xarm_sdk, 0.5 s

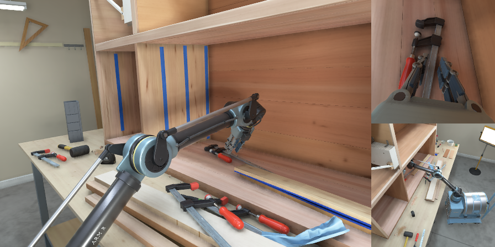R 1218 -143 49, 35 50 -79, 82 -57 0, 33. Camera 31 -602 436, 84 51 -20, 51 -86 -4
arm.set_servo_cartesian([1218.1, -143.1, 49.5, -179.8, -37.7, 55.3])
arm.set_gripper_position(234)

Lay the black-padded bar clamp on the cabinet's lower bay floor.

arm.set_servo_cartesian([1165.3, -131.8, 123.8, -180.4, -37.6, 55.7])
arm.set_gripper_position(668)
